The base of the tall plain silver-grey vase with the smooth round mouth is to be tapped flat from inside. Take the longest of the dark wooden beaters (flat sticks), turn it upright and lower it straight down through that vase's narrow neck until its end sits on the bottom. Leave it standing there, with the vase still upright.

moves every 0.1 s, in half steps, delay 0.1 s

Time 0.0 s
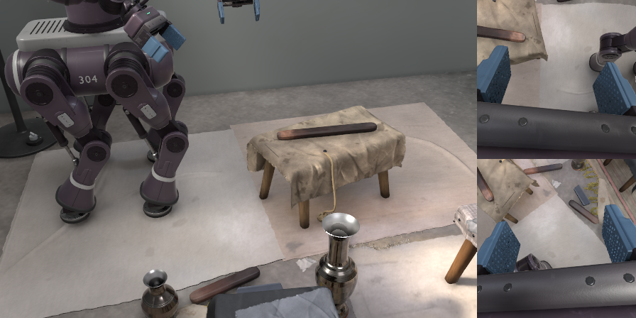C533 R456606531569567473470492405094e350529536 L496614614507568427400500490094e417586690

hold
R497506500 L497508500
R494522499500500503500e505504506 L493526498500500503500e496520498
R493536498e511508514 L492540499e496538498
R500538500e514512520 L498542501e498546501
R508522501500500497500e511514522 L510518502500500497500e506532501
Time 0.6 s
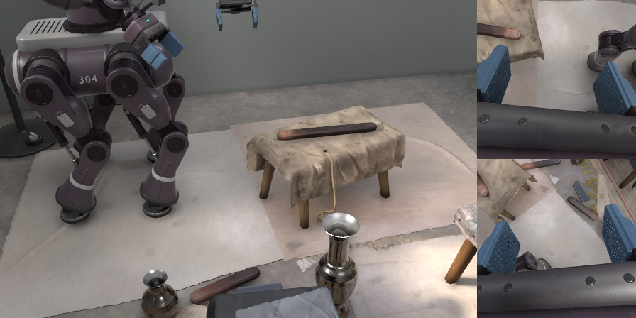C533 R455613531568568473470492405094e352531538 L494622614506568427400498490094e416592690

R507508502e504512515 L510500500499500496500e507514499
R504502499500500497500e502506506 L507496499500500497500
hold
hold
R500500500
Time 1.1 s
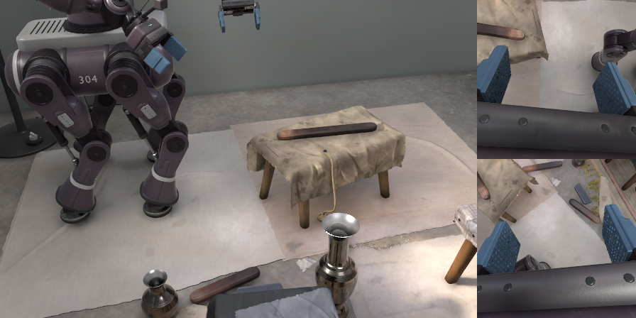C533 R456613531569567473470493405094e352532540 L496621614507568427400500490094e417594690

hold
R515504503500498503500 L501498504
R536510506501496504497 L502498509
R564518512502494509500 L506494521
R584526517502492512495 L508492529
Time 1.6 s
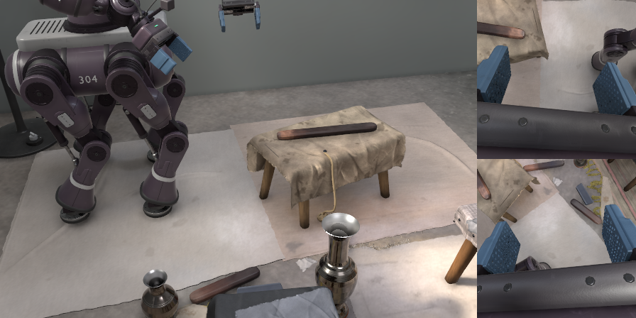C533 R462615532568569475473492404094e357538531 L496621615507568427400500490094e417594691

R598532525503490513500e592592414 L513488541
R603536532503488513500e603596431 L512486547
R601540538503488513500e615596447 L516482554
R601542541503488513496e616590459 L516482557
R596548548504488515500e619586478 L518484560
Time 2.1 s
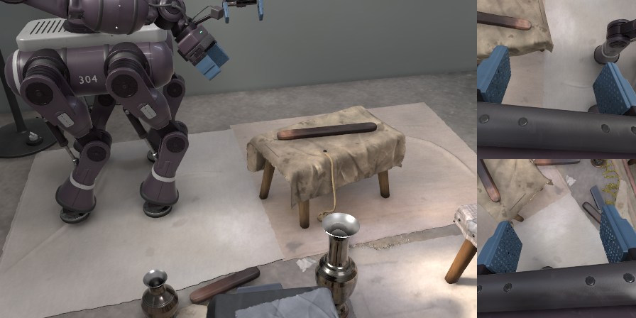C533 R488625540561577483483492402085e384561514 L500617628507568427400500490094e419593698

R593548553504488515500e616578490 L517482559
R587552558504488515500e612572504 L517482556
R584554561503488513497e609564514 L515484550
R577558566503486513500e604558523 L513488544
R574558568505486512500 L511488535
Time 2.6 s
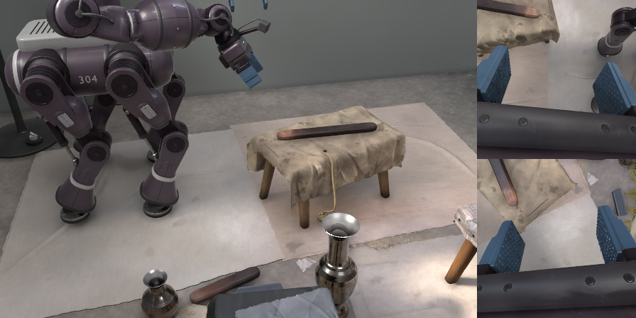C533 R510638555553584491494493400082e412579516 L504613641507568427400500490094e421590707

R565564573506486513500e610540518 L509492526
R562566576506488513496e620530510 L504494515
R555570576505488512500e613526518 L502498506
R551572577505488512500e595526541
R542574574505486512500e580524553
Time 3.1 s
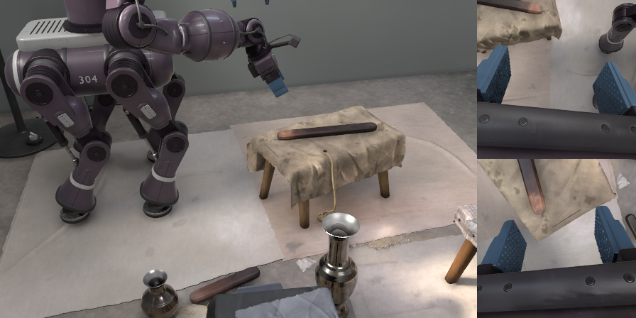C533 R524653572546589499505497400078e435586520 L505611645507568427400500490094e421590709

R536572566506488511497e567520556
R525566549504492507500
R518554532
R510534515 L498500501
hold
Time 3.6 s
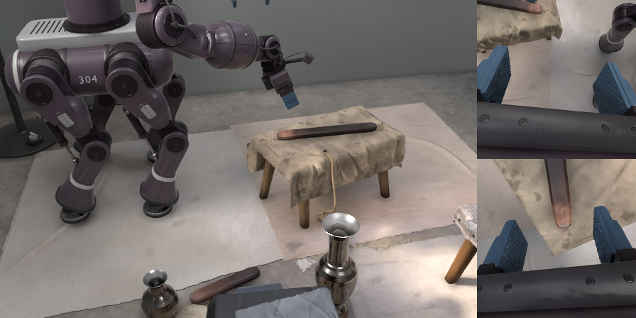C533 R532670585540592504512500401075e451591534 L505611645507568427400500490094e421590709

R500502500
hold
hold
R497504500 L500504500
R489522499500500503500e526504471 L496520498500500503500e497514500
R483544498e548514451 L492540499e494532499
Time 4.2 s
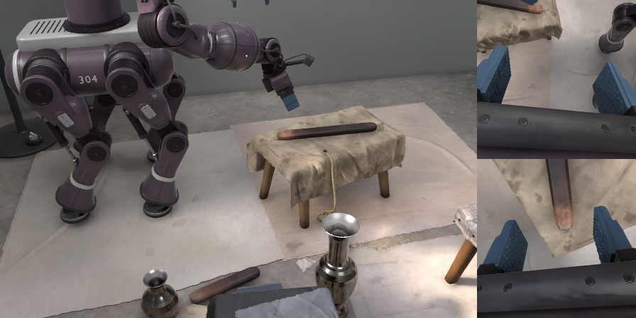C533 R532671585540592504512500401075e453591532 L505612645507568427400500490094e421591709

R485560497501500504500e561526445 L492556499500500503500e493546498
R496556501e561530458 L498554501e497550497
R506548501e561528468 L503550500e499548496
R511540501500498497500e557528472 L507542499e502544496
R515522503e552524473 L508526501500500497500e506542498
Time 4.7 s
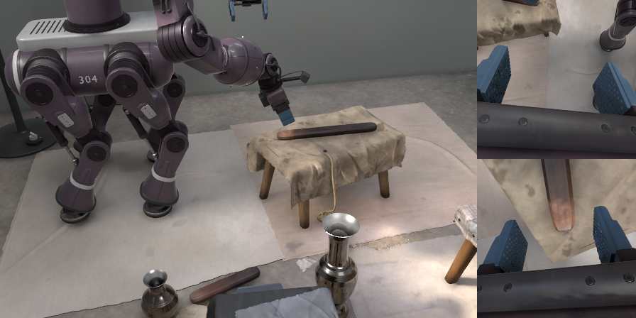C533 R530685584538592505512500401075e467598522 L503625645506568427400498490094e420602708

R515504503500500497500e545510476 L508508501e507530499
R511496501e528500487 L506498501500500497500
Re513496497
hold
hold
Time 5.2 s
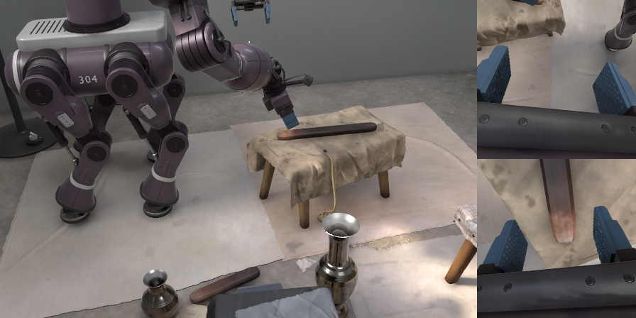C533 R532685585540592505512500401075e474600519 L505627645507568427400501490094e421606708

hold
R504520499500500500495
R507540496500502500482
R510552497
R507550496500502500477
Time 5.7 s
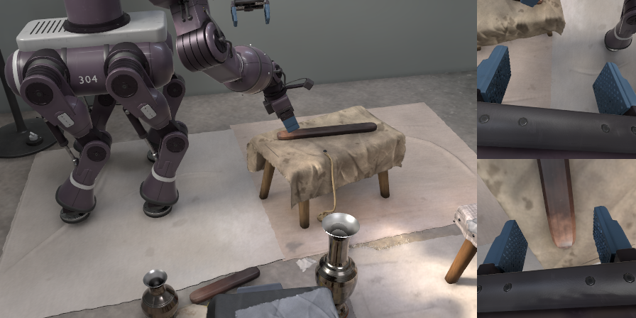C533 R533691584540592504511500401073e474601522 L505627645507568427400500490094e421606708

R503542497
R502530499
R500516500
hold
hold
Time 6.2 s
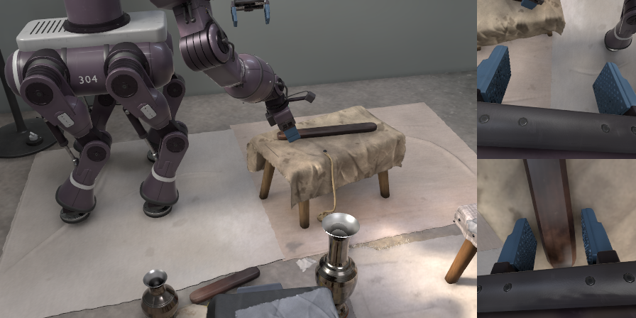C533 R534699584540592504511500401052e475603527 L505627645507568427400500490094e421606708

R500500500500500500490
R500500500500500500480
hold
hold
hold
hold
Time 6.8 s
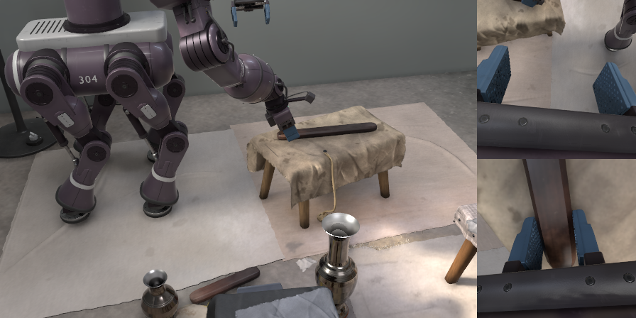C533 R534699584540592504511500401036e475603527 L505627645507568427400500490094e421606708

hold
R500500500500500500496
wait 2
R500478500
R503454500
R507430499500500497500
R511418501501500494500
R518404500501500494500
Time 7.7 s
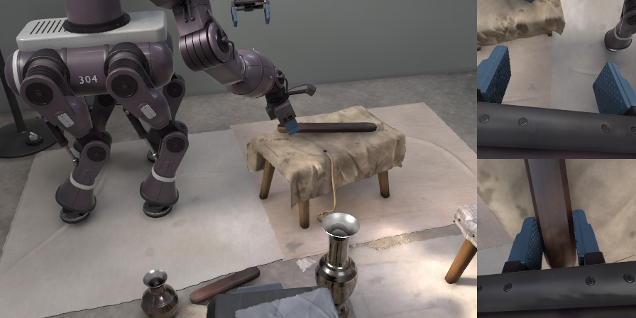C533 R535689584540591504510500401036e475599520 L505627645507568427400500490094e421606708

R527394504501500492500
R537390504501500492500e515476467
R545392504501500492500
R555396504501500489500
R562402506501500489500
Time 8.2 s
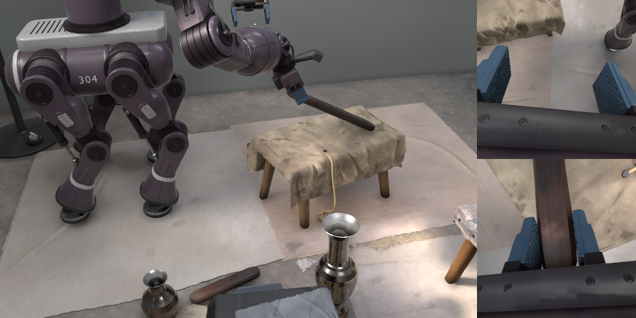C533 R542665584546589505510500401036e478594512 L505627645507568427400500490094e421606708

R572408509501500489500
R580412509501500492500
R581416504501500492500
R577414496
R563410476501500494500e539464481
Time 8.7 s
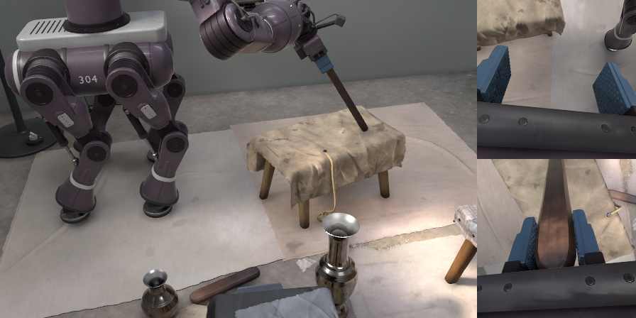C533 R560641586553585505510500401036e490588510 L505627645507568427400500490094e421606708

R547408456500500497490e524454463
R525418430499502498500
R513428412499506498500
R499446398500512500500
R494454391500518500500
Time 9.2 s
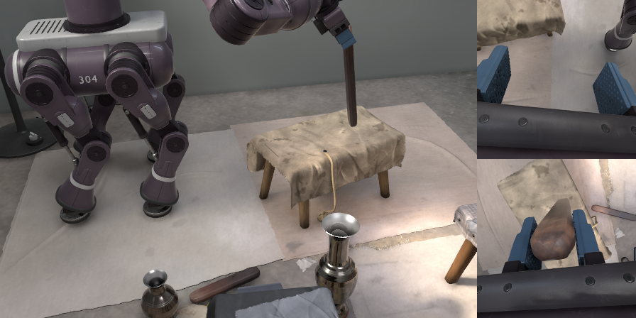C533 R570619571554584504508500400036e494572496 L505627645507568427400500490094e421606708

R491464388498524501500
R489474385500528503500e459444441
R485480383499530506500e457446447
R483484382501534507500
R485486381499536506500
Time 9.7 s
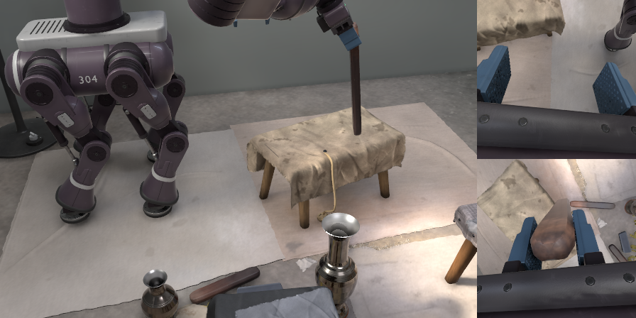C533 R567611542551586493486500401036e484557481 L505627645507568427400500490094e421606708

R483492382501536507500
R483496382501534507500
R483496382501534507500e463448471
R482500380501532504500e461452475
R482500383500528503500e461456478
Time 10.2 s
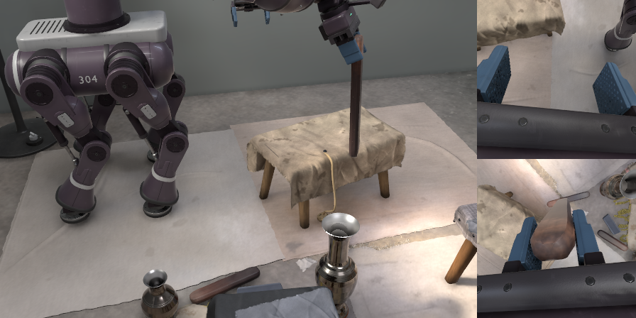C533 R563610512542589480457500410036e475542472 L505627645507568427400500490094e421606708

R482500390498522501500e465462482
R484502402498518501500
R488504416500512500500
R490502431500508500500
R492500447
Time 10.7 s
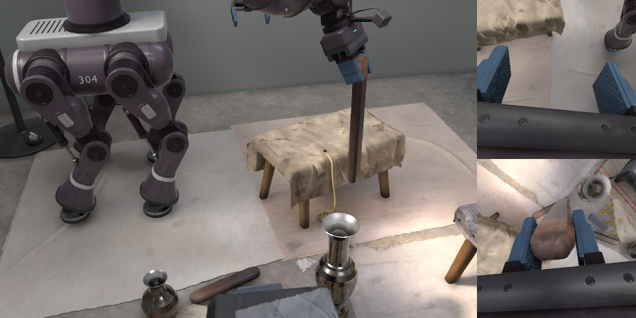C533 R559610487537589474443500418036e467535469 L505627645507568427400500490094e421606708

R494500464
R498500481
hold
R499500498
hold
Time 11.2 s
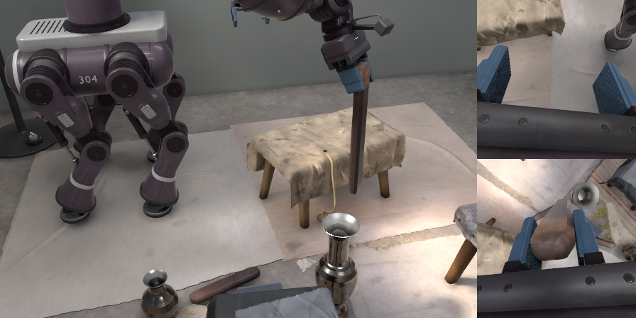C533 R558611481537589474442500419036e466533468 L505627645507568427400500490094e421606708

hold
R488498482
R475500461e472492494
R469502443501500502500e464492494
R469508440e467490494
R475520441501500502500e479494497
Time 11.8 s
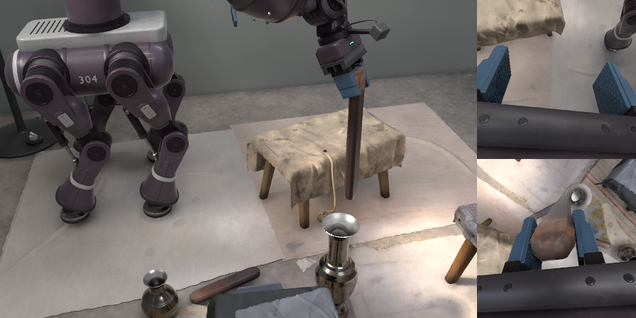C533 R553611473537589474442500419036e459531467 L505627645507568427400500490094e421606708

R478536448501500504500e490508500
R489544468
R494550487
R497550500
R498552501
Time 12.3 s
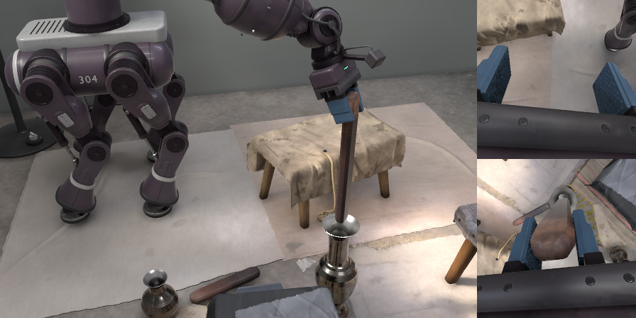C533 R549621464535590475442500419036e459536468 L505627645507568427400500490094e421606708

R500550503
R500552500
R500556500
R500562500
R500576500e502566524
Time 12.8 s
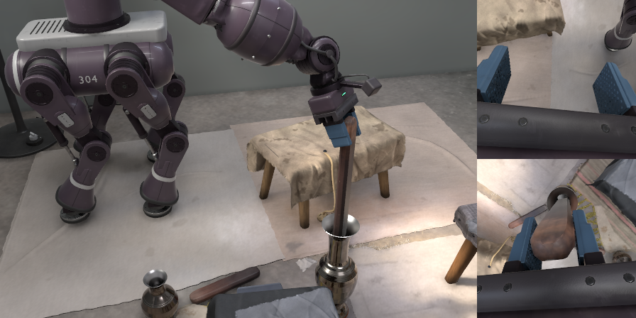C533 R549634464535590475442500419036e460545470 L505627645507568427400500490094e421606708

R498588501
R498598501
R500598500
R498600501
R498598501
